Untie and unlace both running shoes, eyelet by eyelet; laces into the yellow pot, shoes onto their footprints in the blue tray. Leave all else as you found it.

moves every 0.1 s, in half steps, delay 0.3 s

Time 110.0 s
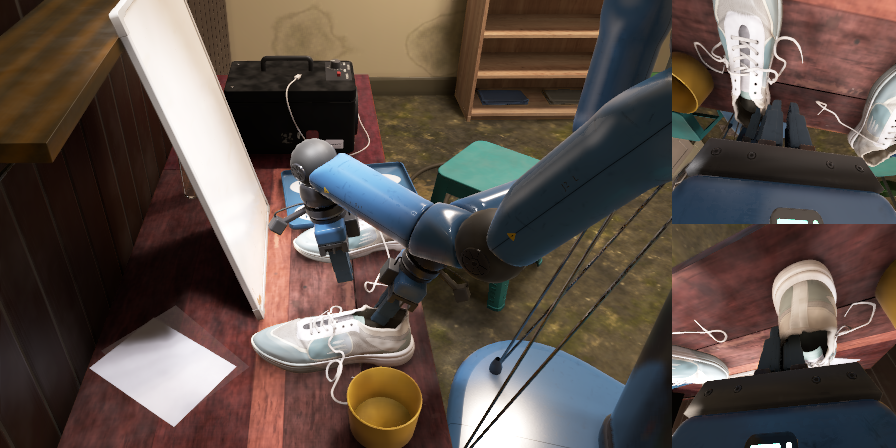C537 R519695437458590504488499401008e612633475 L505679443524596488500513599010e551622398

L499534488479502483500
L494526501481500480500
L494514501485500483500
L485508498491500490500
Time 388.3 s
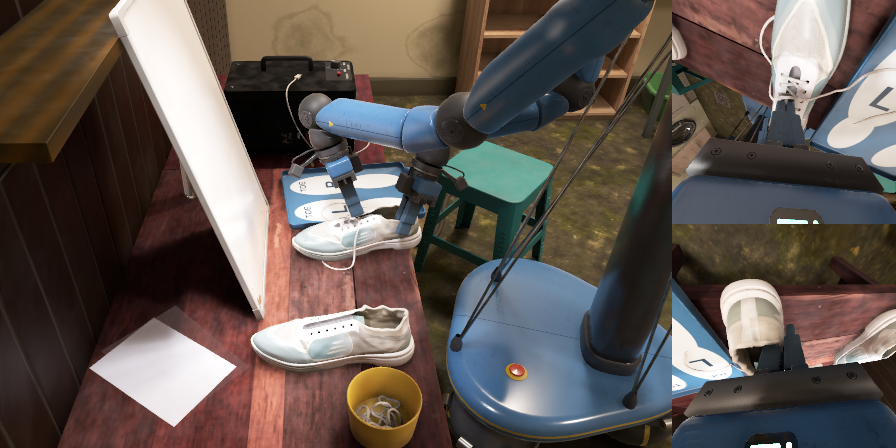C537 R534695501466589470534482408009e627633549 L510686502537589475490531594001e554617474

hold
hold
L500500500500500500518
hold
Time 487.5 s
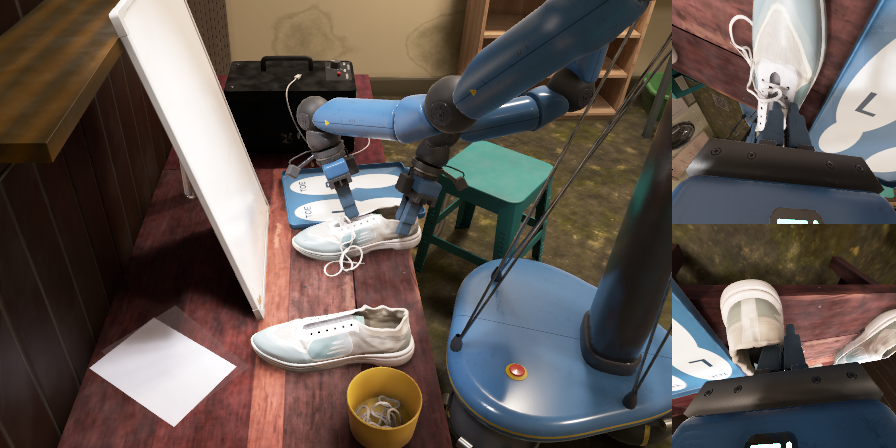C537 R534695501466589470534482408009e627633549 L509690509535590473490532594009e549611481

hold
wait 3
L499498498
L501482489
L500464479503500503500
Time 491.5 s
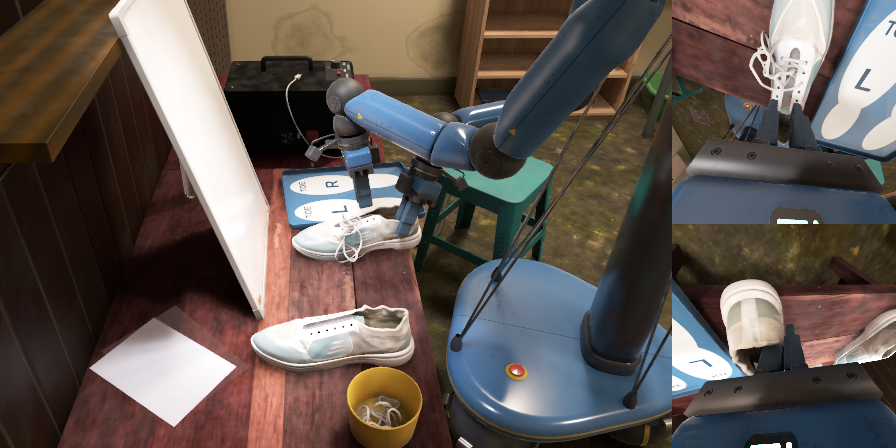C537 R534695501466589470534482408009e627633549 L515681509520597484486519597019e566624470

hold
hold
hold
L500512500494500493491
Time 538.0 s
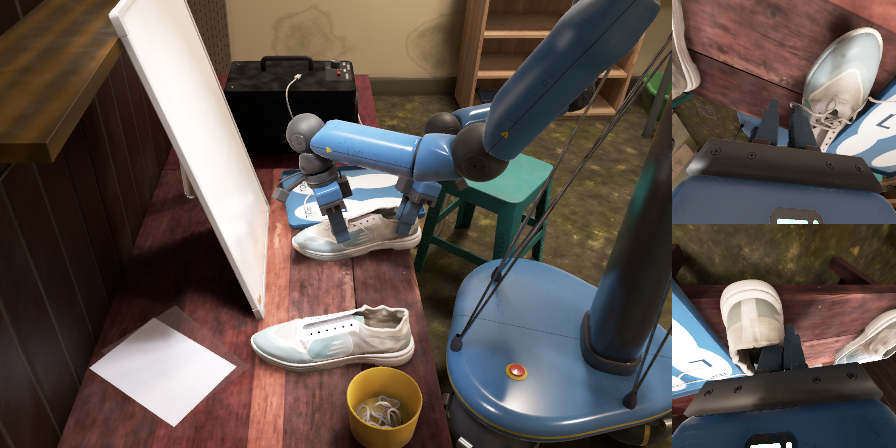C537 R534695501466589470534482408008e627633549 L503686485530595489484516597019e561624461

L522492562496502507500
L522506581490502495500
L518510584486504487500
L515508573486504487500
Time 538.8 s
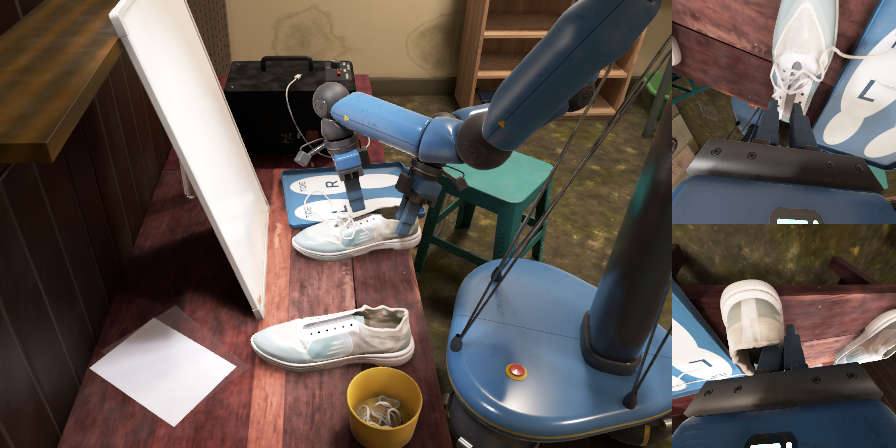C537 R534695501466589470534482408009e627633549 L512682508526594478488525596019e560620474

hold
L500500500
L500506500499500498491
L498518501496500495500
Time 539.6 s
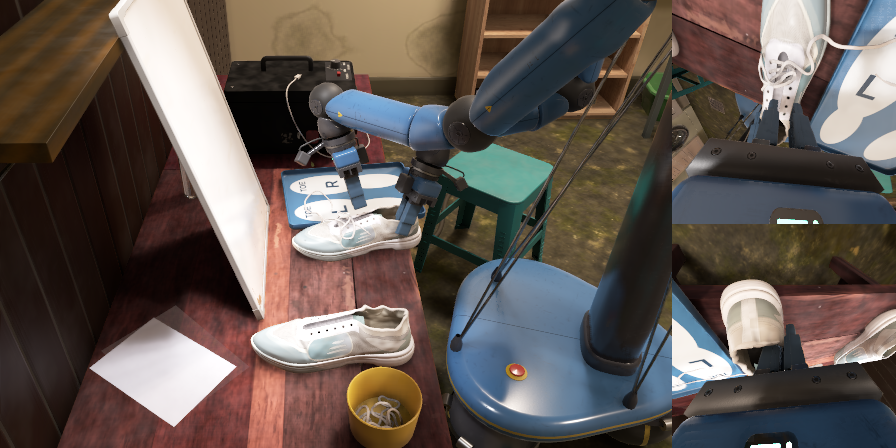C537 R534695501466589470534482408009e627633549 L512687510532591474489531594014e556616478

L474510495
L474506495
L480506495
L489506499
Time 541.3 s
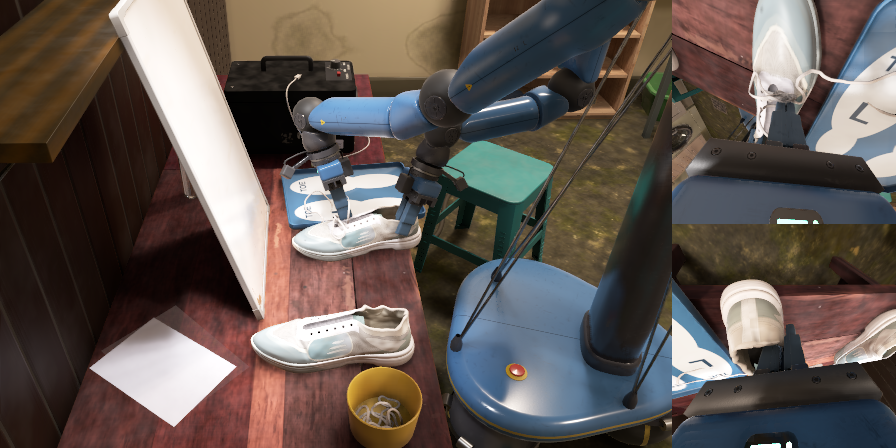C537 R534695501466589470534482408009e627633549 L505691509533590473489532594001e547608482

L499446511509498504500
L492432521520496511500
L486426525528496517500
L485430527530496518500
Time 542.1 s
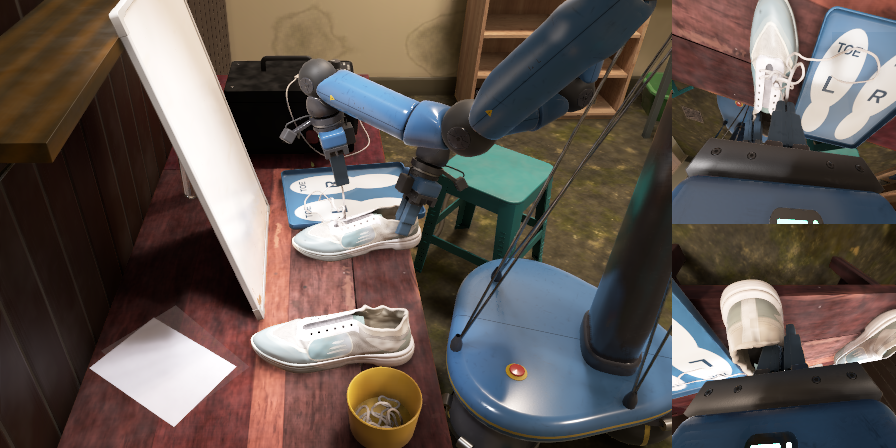C537 R534695501466589470534482408009e627633549 L502669516519598498482505598001e557619473

L478426540533494513500
L477458542531496514500
L479506542525496514500
L481556541515498510500
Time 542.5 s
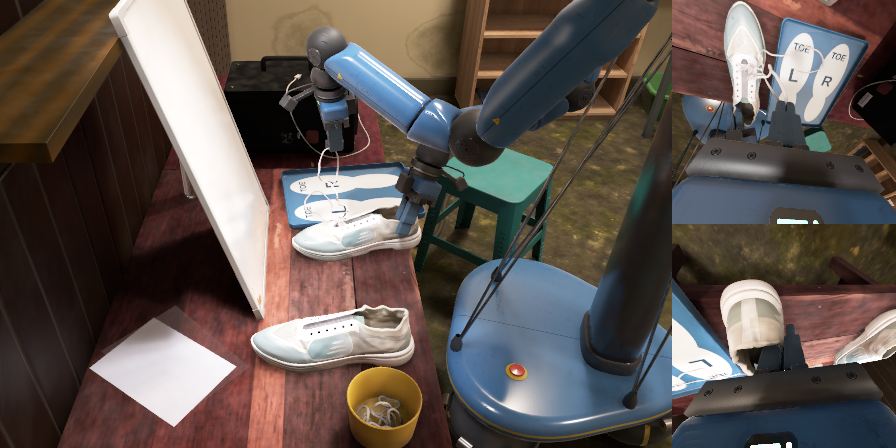C537 R534695501466589470534482408009e627633549 L498651523506597523480478595001e559621470

L481588541510498505500
L481598543510498505500
L481600543510498505500
L481598541510498505500
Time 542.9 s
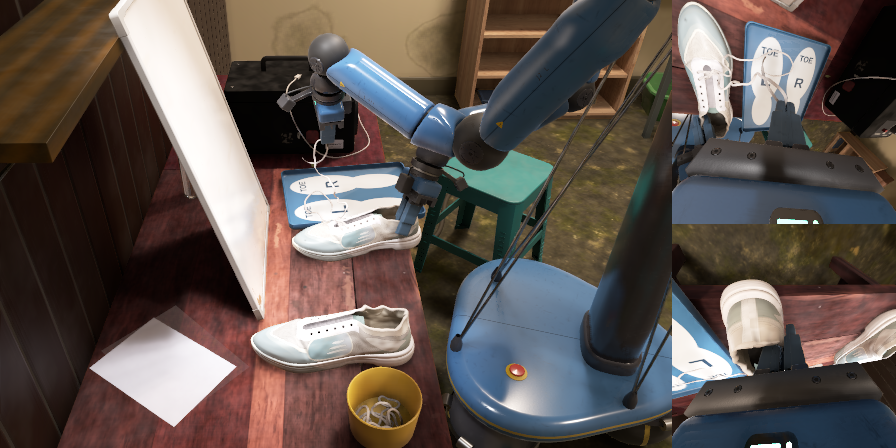C537 R534695501466589470534482408009e627633549 L493660533498593536480464591001e561622470

L481598541510498507500
L483600540510498507500
L483594540509498508500
L485582536508496512500
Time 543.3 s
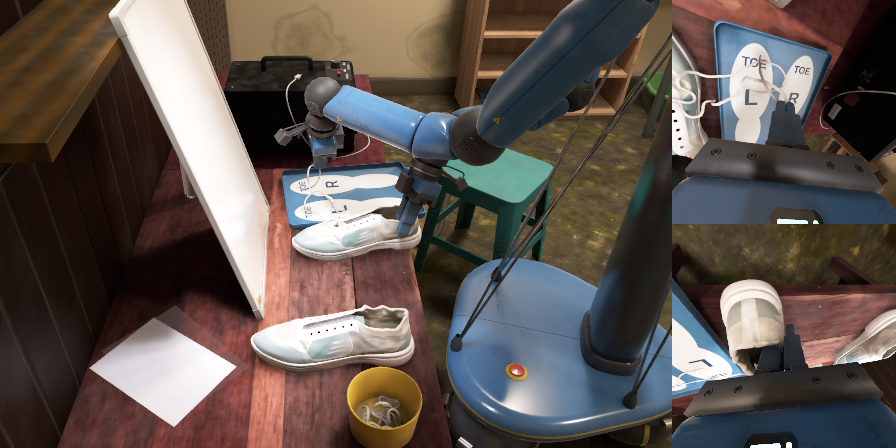C537 R534695501466589470534482408009e627633549 L489682542494590543480456588001e559620472

L489564526506492515500
L494540514504492515500
L498518507504494513500
hold
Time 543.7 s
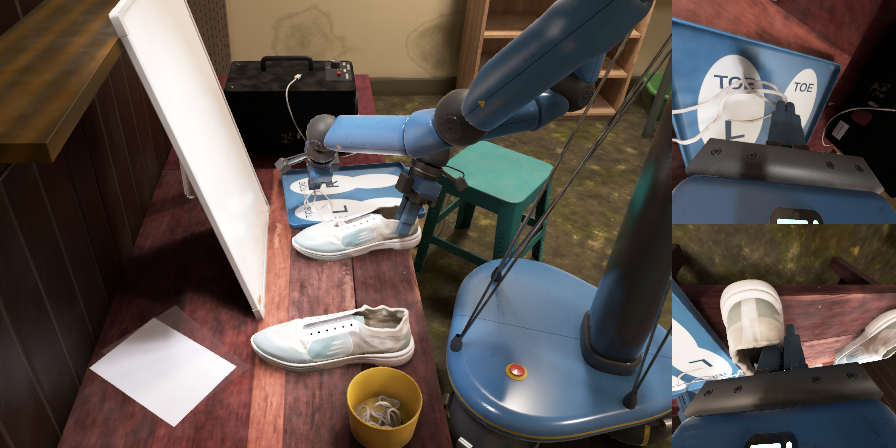C537 R534695501466589470534482408009e627633549 L486700550485586549481449584001e552614479

hold
hold
L500502500
hold
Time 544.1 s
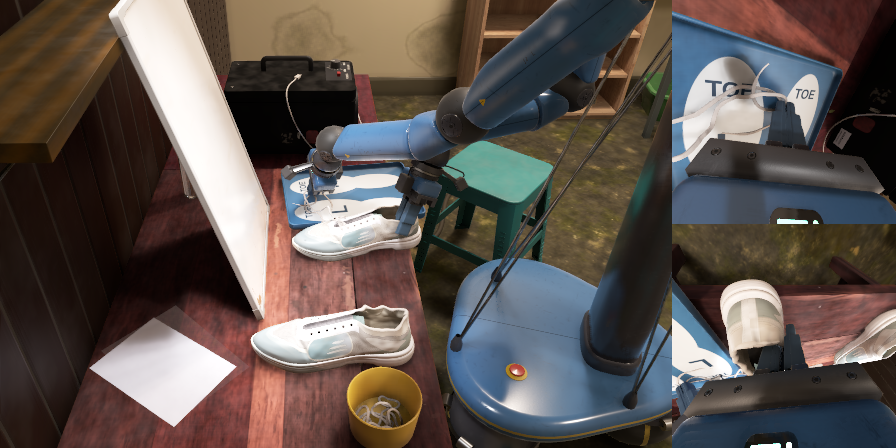C537 R534695501466589470534482408009e627633549 L485702551479584550482447583001e554615479

hold
hold
hold
L500500500500500500510
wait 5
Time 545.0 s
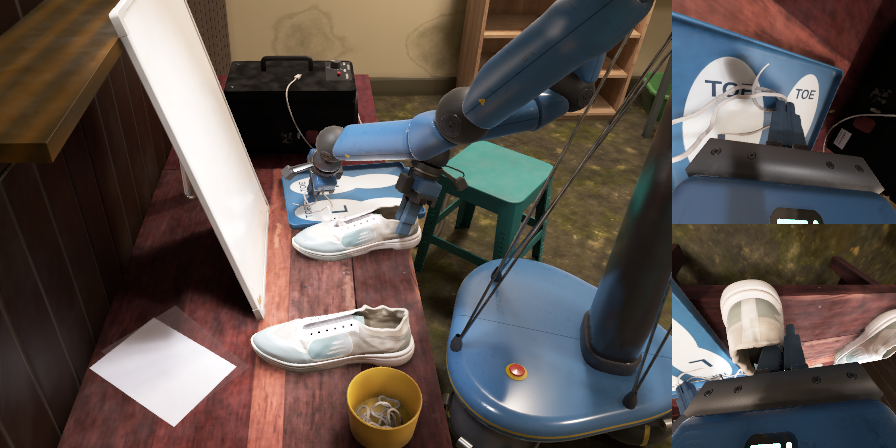C537 R534695501466589470534482408009e627633549 L485702551479584550482447583001e554615479

L501488502
L505466503499500498500
L510440505499500496500
L510418507498502494500
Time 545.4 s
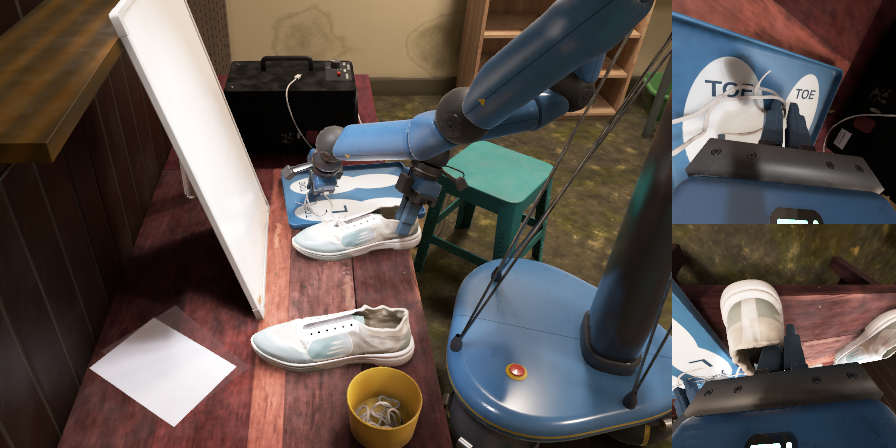C537 R534695501466589470534482408009e627633549 L485701551479584550482447583010e555615479

L519418492497502490500
L530436466498502486500
L538462439497504482500
L543488419496504480500
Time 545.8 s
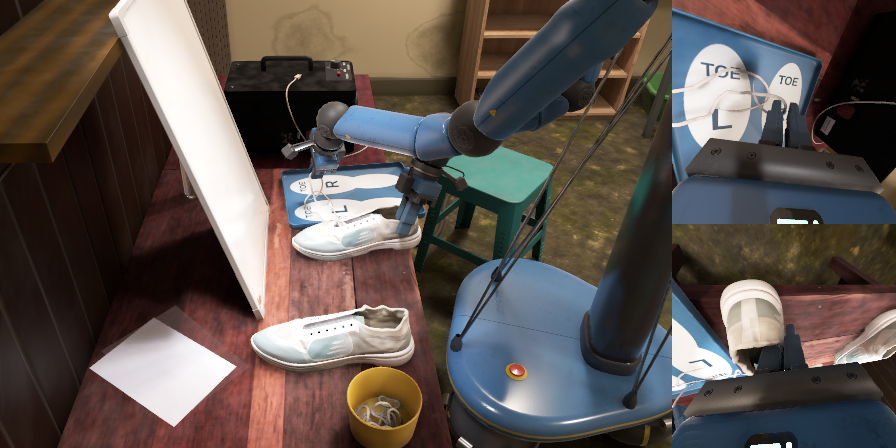C537 R534695501466589470534482408009e627633549 L489683550484586548480449584010e561620475

L547502409496504480500
L547506405496504480500
L547506405496504480500
L547508405496504480500
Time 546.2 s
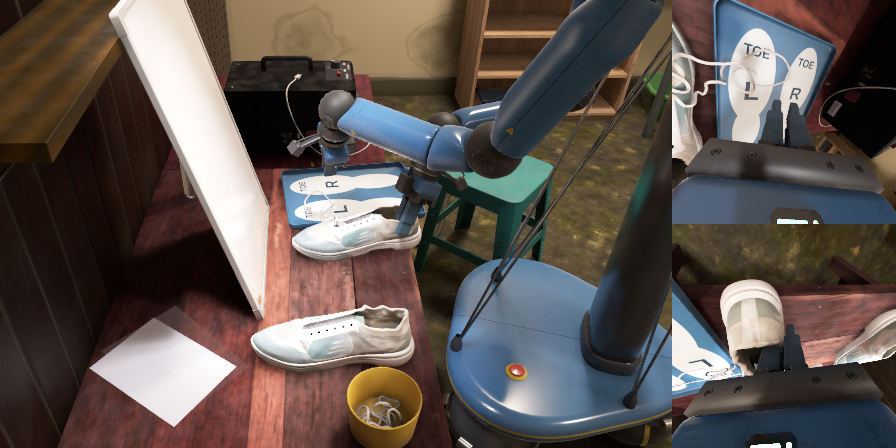C537 R534695501466589470534482408009e627633549 L498680534496588547476454585010e568626465

L547508405496504480500
L547506405496504480500
L538520422497504482500
L520542455
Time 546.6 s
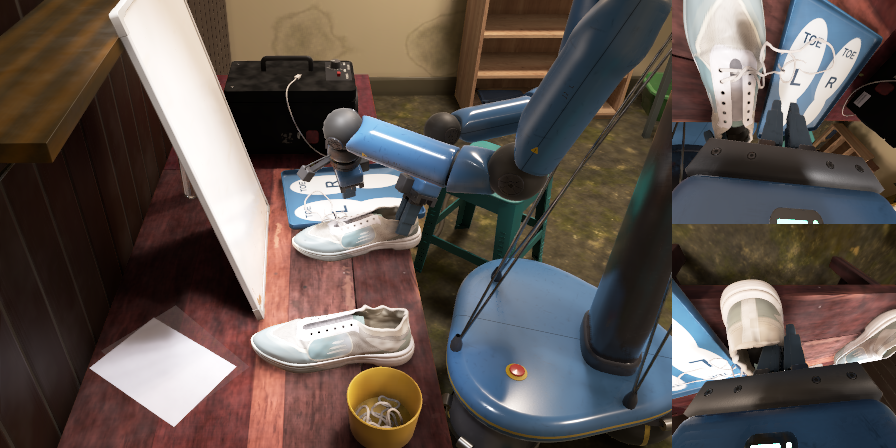C537 R534695501466589470534482408009e627633549 L509681513510589544472460587010e576630456

L500546477499500496500
L480532489
L471516494
L469510494
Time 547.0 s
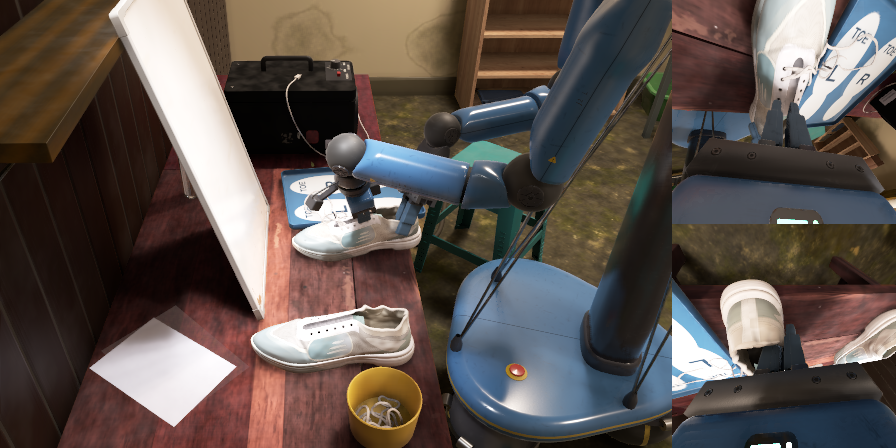C537 R534695501466589470534482408009e627633549 L513688502517589543470463588010e579631452

L476508495
L489506497
L496506499
L498506499
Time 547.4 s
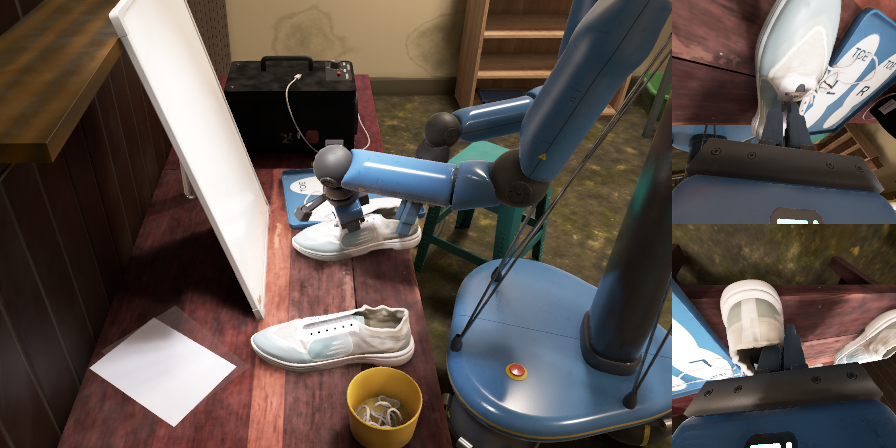C537 R534695501466589470534482408009e627633549 L508691501518589543470463588010e573629453

hold
hold
hold
L500506500498500501490
hold
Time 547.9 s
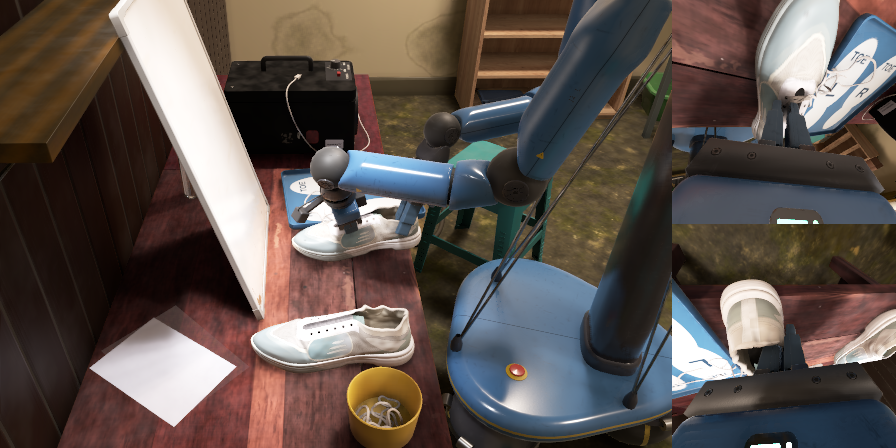C537 R534695501466589470534482408009e627633549 L507691500518589543470463588010e573629453

hold
hold
hold
hold
L498496507
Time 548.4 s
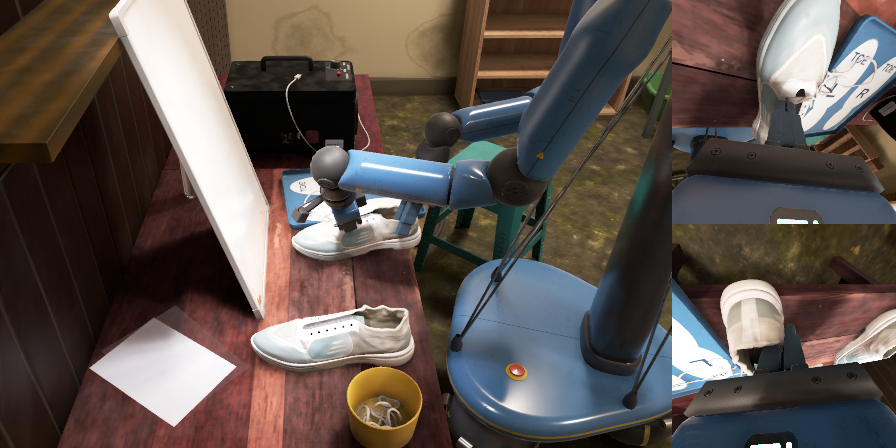C537 R534695501466589470534482408009e627633549 L507691500517589542470464588001e573629453

L493484519
L490478530
L487484535
L488492529
hold
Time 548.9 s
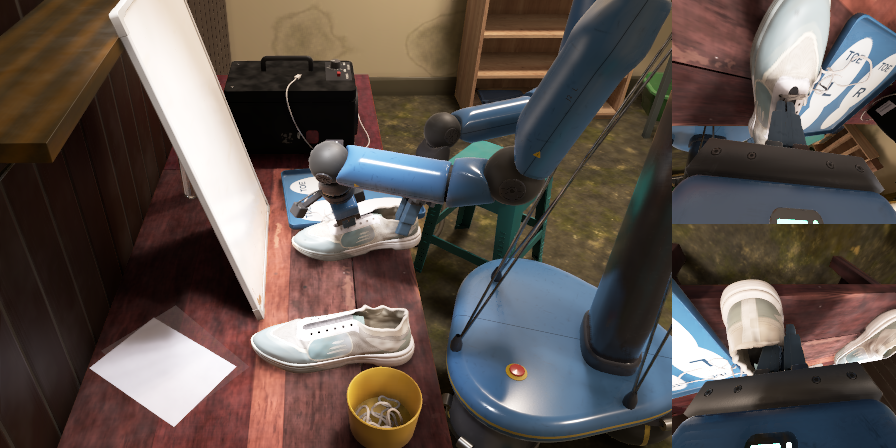C537 R534695501466589470534482408009e627633549 L506688505517589542470464588001e571629455

L499500502
hold
hold
hold
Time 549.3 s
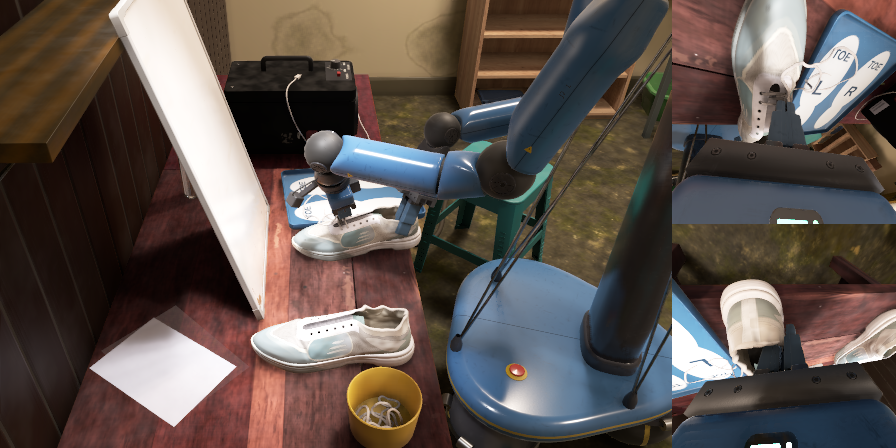C537 R534695501466589470534482408009e627633549 L504687507517589542470464588001e569628456

L500500500500500500510
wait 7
L502492499
L508474500
L522472491
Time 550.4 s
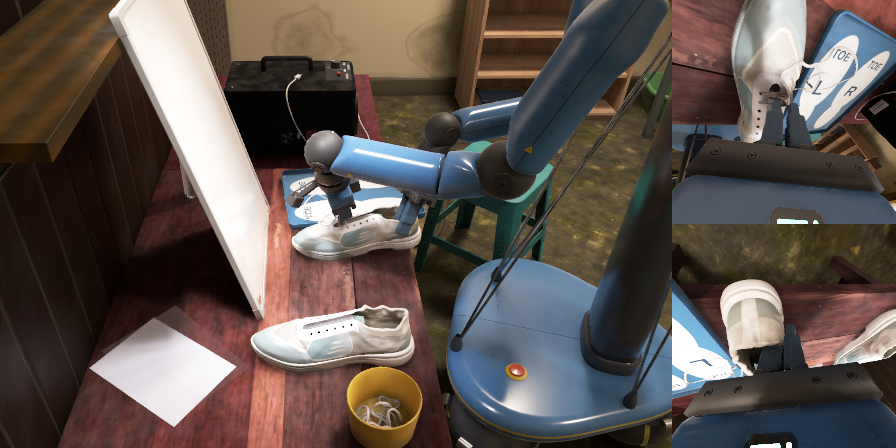C537 R534695501466589470534482408009e627633549 L504687507517589542470464588011e569628456

L547492474
L551514467
L529532477
L501536489
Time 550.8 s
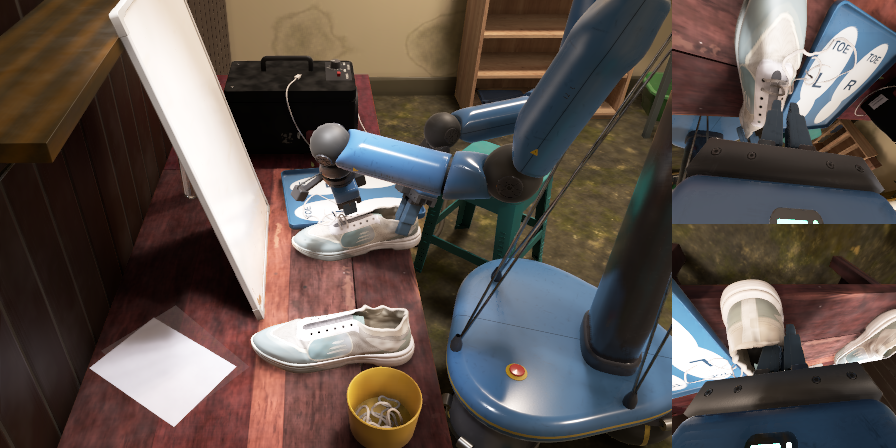C537 R534695501466589470534482408009e627633549 L510683505517589542470464588011e575630454

L481524493
L471512494
L471508494
L478506496
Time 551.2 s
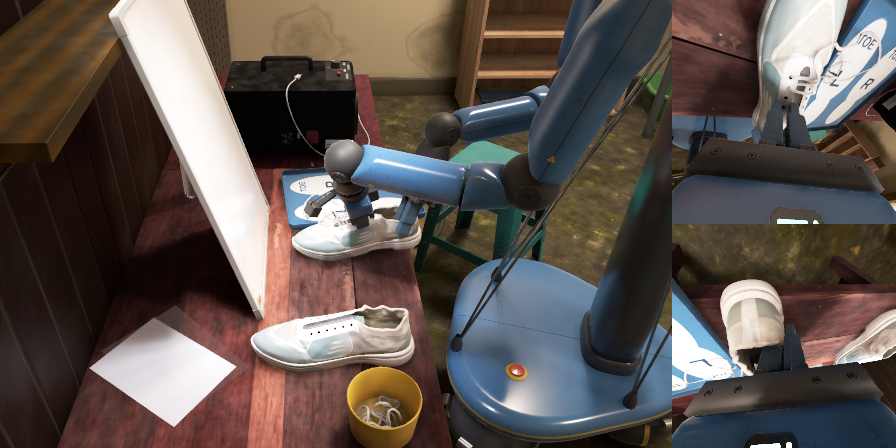C537 R534695501466589470534482408009e627633549 L512690501517589542470464588011e577631453

L489506499
hold
L498504501500500500500
hold
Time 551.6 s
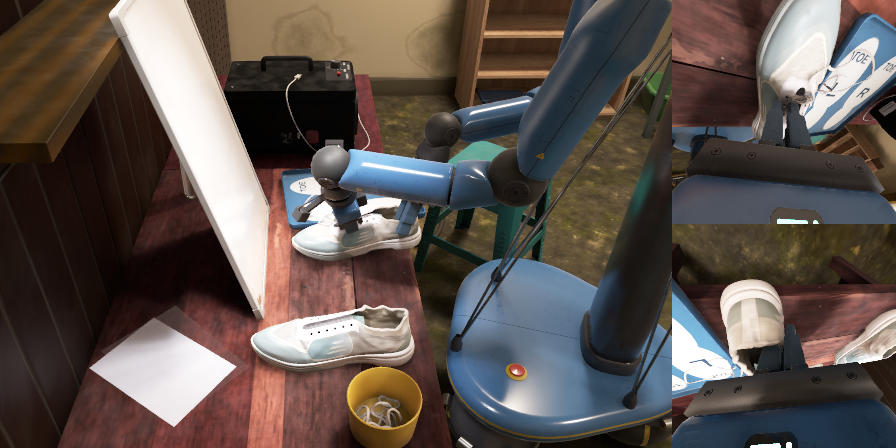C537 R534695501466589470534482408009e627633549 L507691500518589542470464588011e573629453

hold
L500504500500500500489
hold
hold
hold
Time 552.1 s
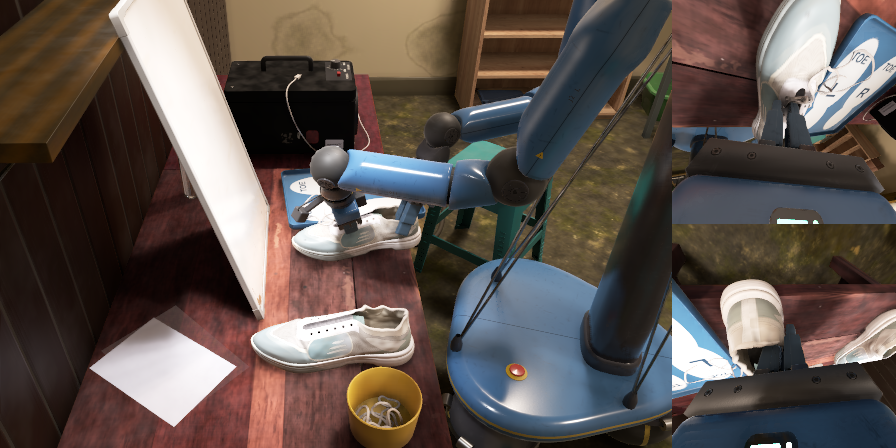C537 R534695501466589470534482408009e627633549 L507691500518589543470464588010e573629453

hold
hold
L497496505
L493484512
L483480526
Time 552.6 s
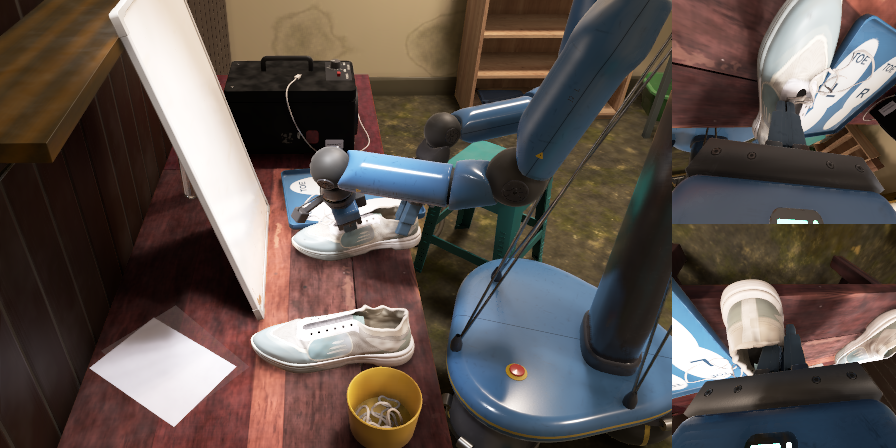C537 R534695501466589470534482408009e627633549 L507691500518589543470464588000e573629453

L468486539
L460492541
L466496533
L477496521
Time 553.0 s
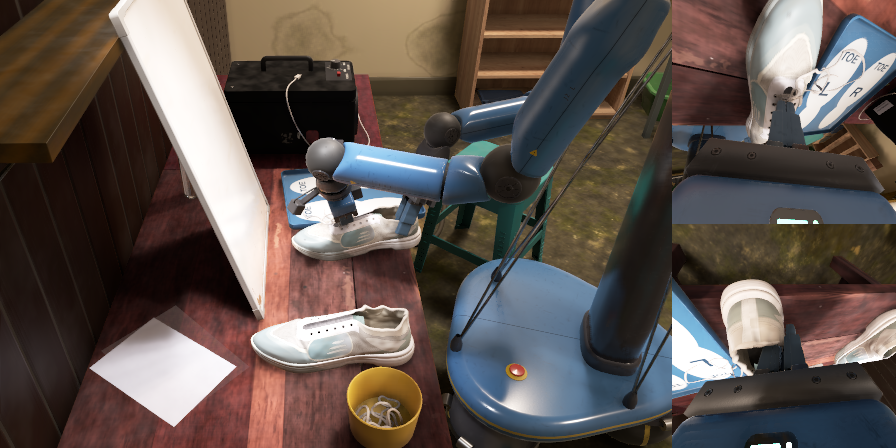C537 R534695501466589470534482408009e627633549 L503688506518589542470464588000e568628456

L491498511
L499500502
hold
hold
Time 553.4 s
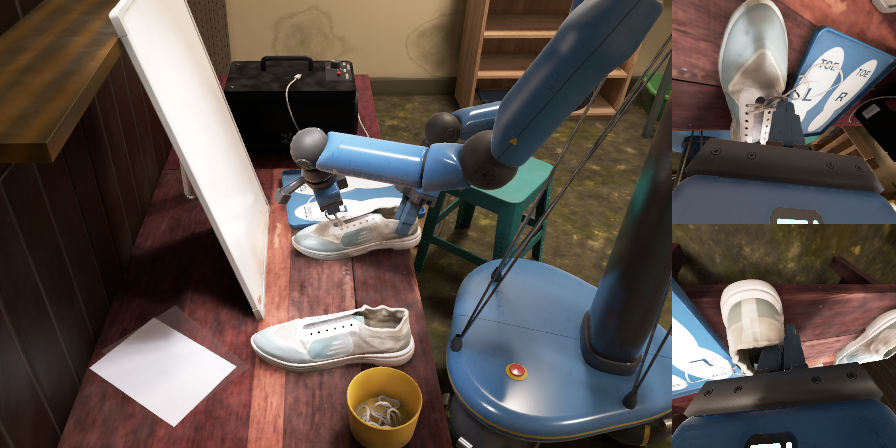C537 R534695501466589470534482408009e627633549 L498687511518589542470464588000e562625459

hold
hold
L500500500500500500519
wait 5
L500496500
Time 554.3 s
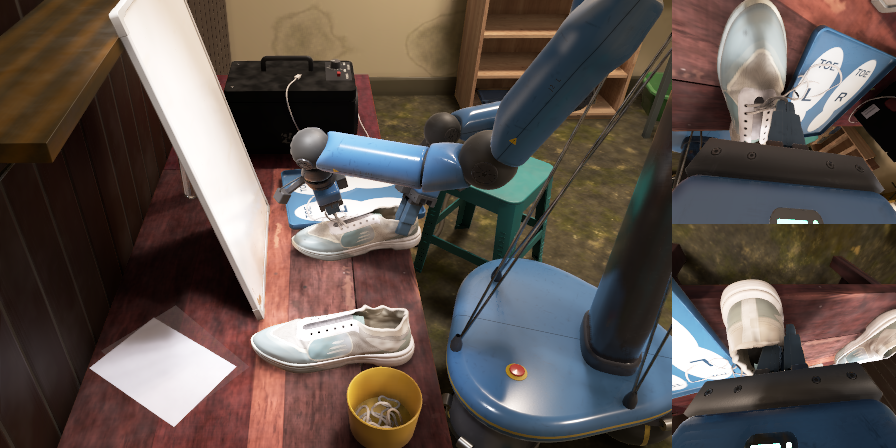C537 R534695501466589470534482408009e627633549 L498687511518589542470464588006e562625459

L501482502
L504468501
L524472489
L545482476
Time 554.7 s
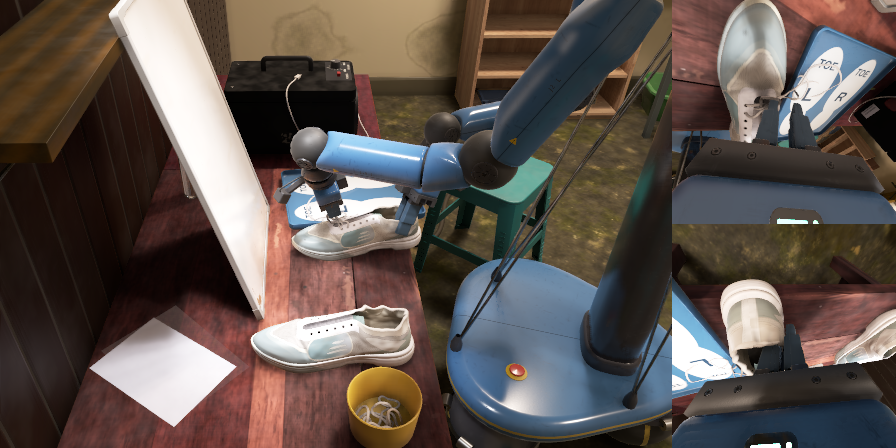C537 R534695501466589470534482408009e627633549 L498686511518589542470464588019e562625459

L558496469
L559506466
L548510471
L532508480
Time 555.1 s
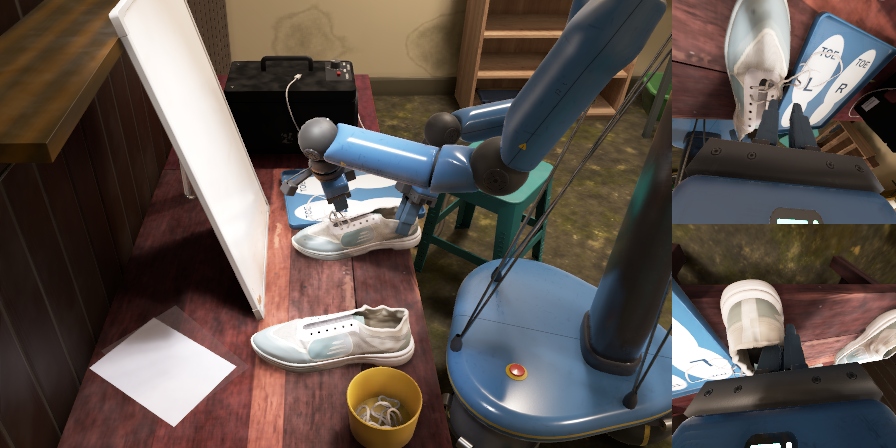C537 R534695501466589470534482408009e627633549 L505681508517589542470464588019e572629455

L516504491
hold
L500500500
hold
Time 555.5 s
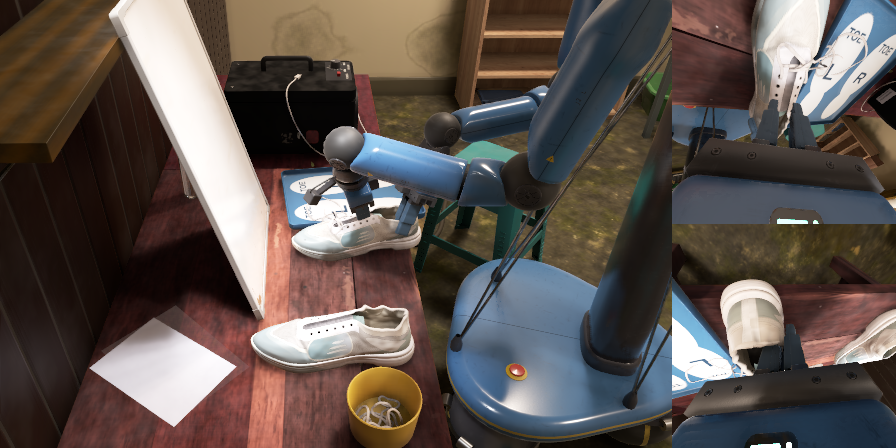C537 R534695501466589470534482408009e627633549 L514683502518589543470464588019e580631452

L499504498500500500491
L498522499
L496538499
L485532498
L474518495
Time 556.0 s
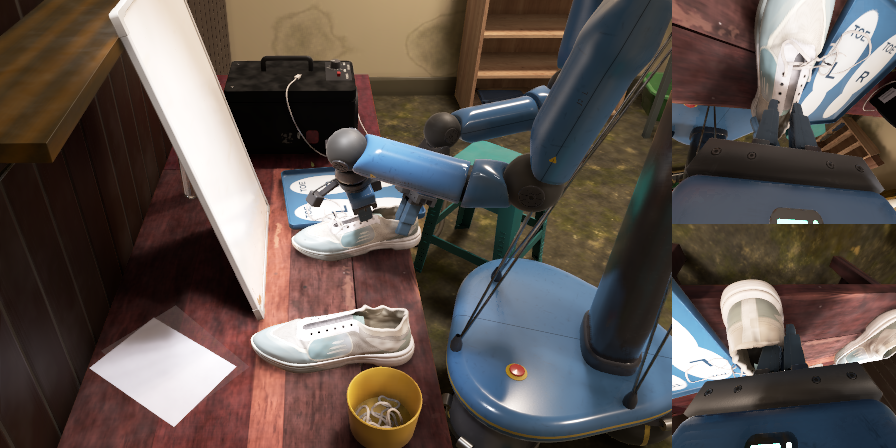C537 R534695501466589470534482408009e627633549 L514685502518589542470464588019e580631452

L469512492
L471510494
L482506497
L495504497
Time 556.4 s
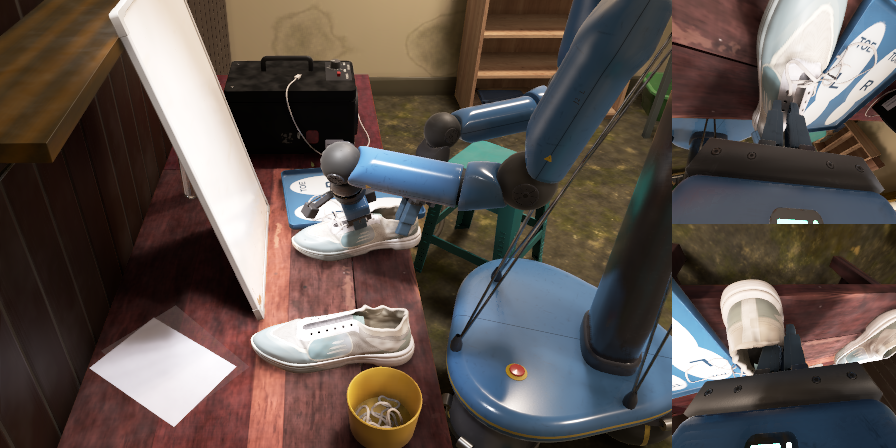C537 R534695501466589470534482408009e627633549 L510690501518589543470464588010e575630453

hold
hold
L500502500500500500490
hold
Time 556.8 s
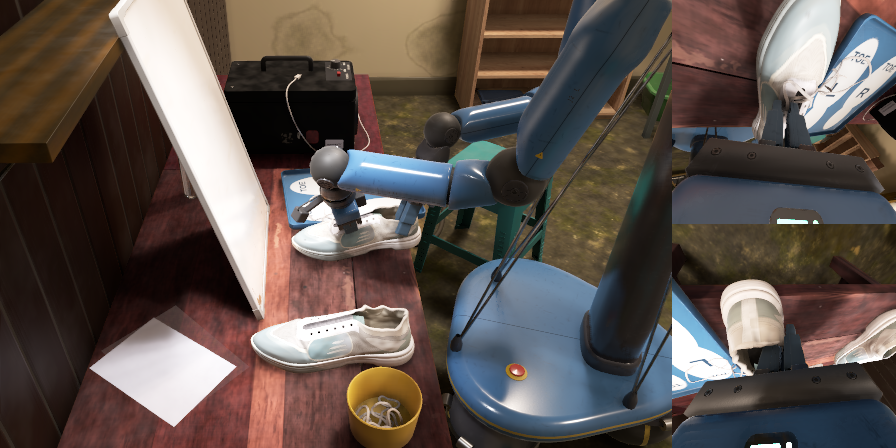C537 R534695501466589470534482408009e627633549 L507691500518589543470464588010e573629453

hold
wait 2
L501502502
L501500502
L497484511
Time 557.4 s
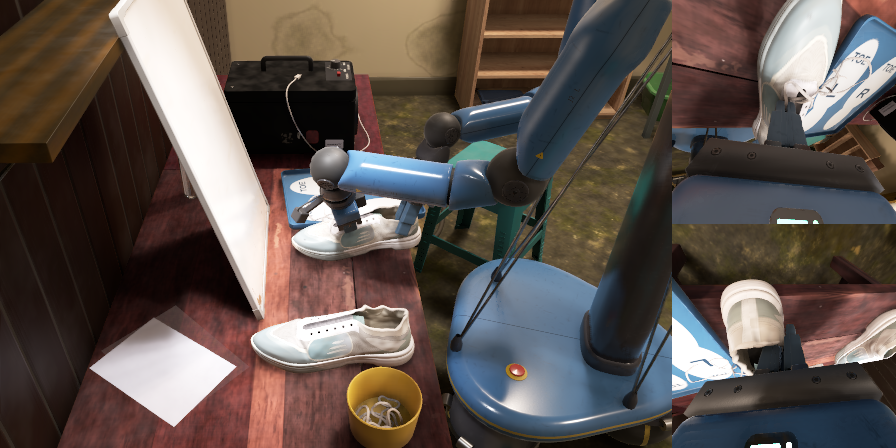C537 R534695501466589470534482408009e627633549 L507691500518589543470464588001e573629453

L492464521
L481446535499500502500
L472438546499500504500
L464440556499500504500
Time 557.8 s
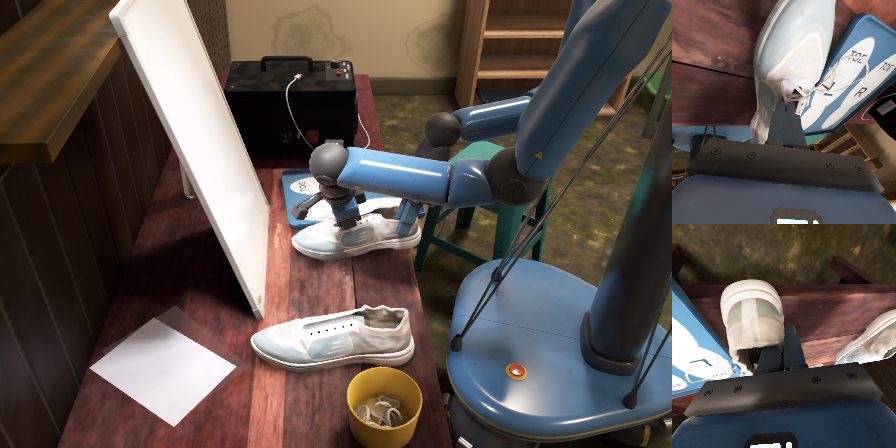C537 R534695501466589470534482408009e627633549 L506687503518589543470464588001e572629454

L463458559499500502500
L468508549500500500500
L476552538501500498500
L485558527503500495500
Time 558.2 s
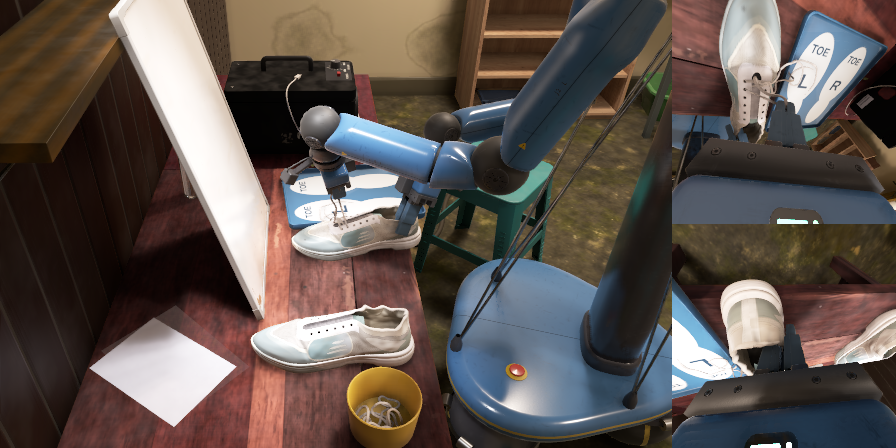C537 R534695501466589470534482408009e627633549 L498676516515590541471464589001e564626460

L490540517
L496520507
L498506501
hold
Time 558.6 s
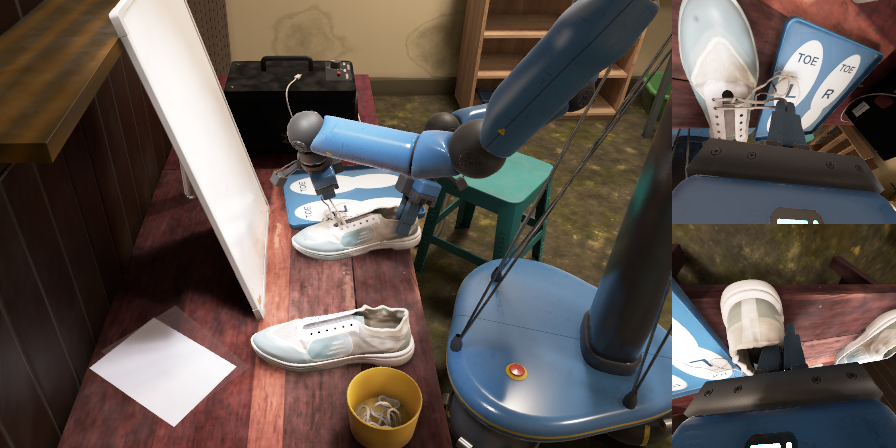C537 R534695501466589470534482408009e627633549 L495686521518589542470464588001e557622464

hold
L500500500500500500518
hold
hold
hold
